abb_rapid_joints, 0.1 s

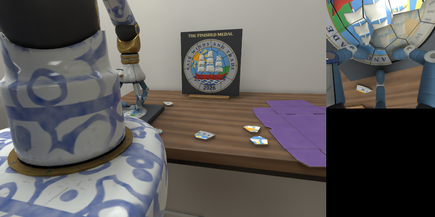R joints -30 42 -19 105 21 38 -43, 505 123 21, 0 0 -100, 75 67 0, 48, tips 0 -32 133, 28 16 133, -27 15 132. Torso joints 539. Base. Camera -176 -211 246, 90 31 -30, 31 -95 -5
MoveAbsJ [-30.3,41.6,-19.4,104.5,21.3,37.5,-43.3], vmax, fine, tool0;
g_MoveTo 47.6;
Set_thumb [0.0,-32.1,132.7];
Set_index [27.8,15.8,132.7];
Set_middle [-27.3,15.4,132.1];
Set_torso [538.9];
Set_base [0.0,0.0,0.0];

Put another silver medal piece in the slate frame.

MoveAbsJ [-30.5,40.5,-19.7,104.8,20.8,38.3,-43.2], vmax, fine, tool0;
g_MoveTo 47.9;
Set_thumb [0.0,-32.4,133.0];
Set_index [27.8,16.0,133.1];
Set_middle [-27.3,16.4,133.1];
Set_base [0.1,0.0,0.0];
